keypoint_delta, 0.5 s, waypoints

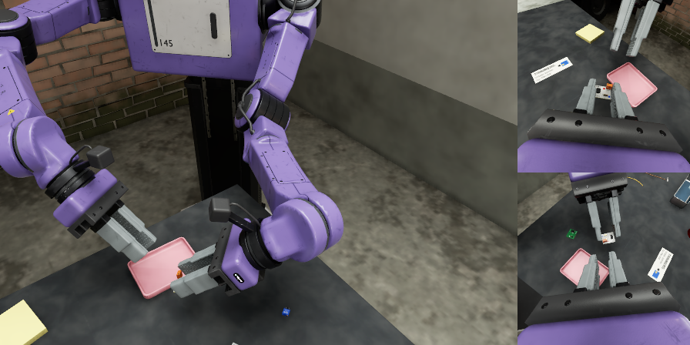R -183 471 404, 67 69 -28, -19 -20 -96, 21. L -113 502 369, -83 56 2, 11 13 98, 29. Camera 577, 0 63 78, 100 1 0

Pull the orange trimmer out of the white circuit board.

R511509495500501498499501498 L476471511515519489511516510
